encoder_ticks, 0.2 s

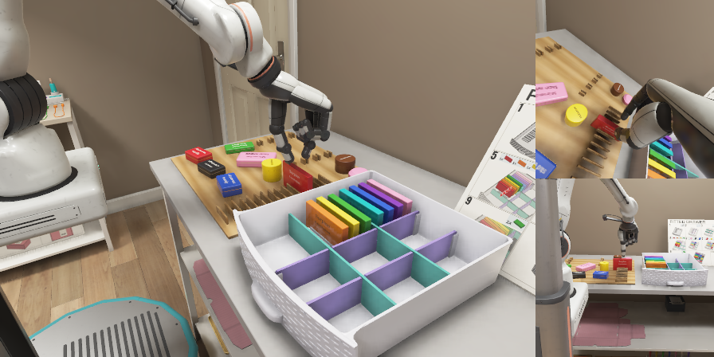R joints 34 15 114 42 31 -83, 588 -242 114, 1 1 -100, 100 0 1, 8, tips 21 45 177, 22 88 178, 9 62 105, -14 57 93, -30 55 85. Torso joints 482. Base. Camera 214 -832 406, 40 80 -45, 88 -47 -5
2437,2220,3349,2528,2404,1105,8,21,45,177,22,88,178,9,62,105,-14,57,93,-30,55,85,482,0,0,2048

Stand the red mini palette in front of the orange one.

2434,2230,3355,2561,2393,1080,8,21,45,177,22,88,178,9,62,106,-14,58,94,-30,55,84,482,0,0,2048
